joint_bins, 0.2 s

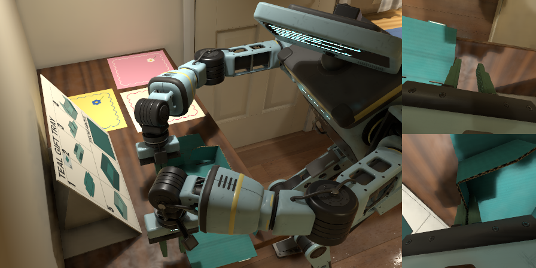R joints 124 4 -83 53 96 -84 -42, 640 20 33, -3 26 -97, -100 -1 3, 2. L joints 131 28 -96 61 95 -90 -58, 667 246 39, 0 1 -100, 100 0 -1, 31. Torso joints 265. Base. Camera 768 739 823, -24 -72 -65, -95 30 2

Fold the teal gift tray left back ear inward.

128 128 128 128 128 128 128 0 128 134 129 142 127 128 136 99 128 128 128 128
